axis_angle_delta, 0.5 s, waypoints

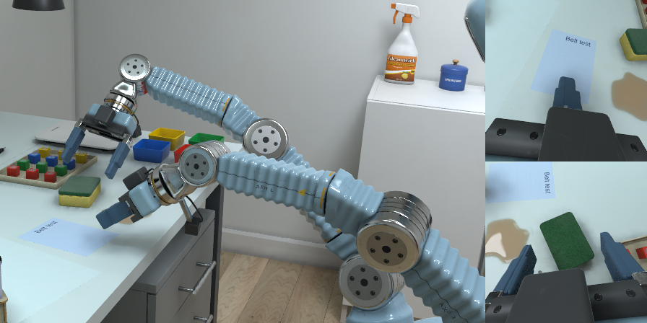R 516 -590 819, 60 35 -72, 62 -77 14, 94. L 565 -355 800, 54 -59 -59, -74 -67 0, 0. Camera 976 755 1320, -50 -81 -32, -86 51 6

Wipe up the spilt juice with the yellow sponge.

right position: 2.2 1.1 -4.0; rotation: 0.68 0.72 0.13 5.5
left position: 2.0 -1.7 -3.6; rotation: -0.79 -0.62 -0.02 0.2; gripper: 0.0
